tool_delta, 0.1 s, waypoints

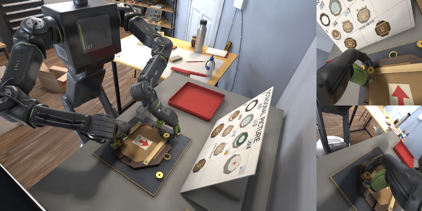R -141 579 468, -1 100 0, 19 0 98, 26, tips 15 25 124, 24 67 125, 6 66 125, -10 41 56, -22 42 51. L 56 578 510, 0 100 0, -99 0 17, 27, tips 15 -26 125, 23 -68 126, 6 -68 126, -10 -41 57, -22 -41 52. Base. Camera 632, 2 64 77, 100 -4 0

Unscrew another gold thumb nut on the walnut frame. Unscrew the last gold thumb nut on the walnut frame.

R500500499500499557502t500500500i500500500m500502500r500499506l500499503 L499500500500500554501t500500500i500499500m500499500r500501505l501501505 B500500500
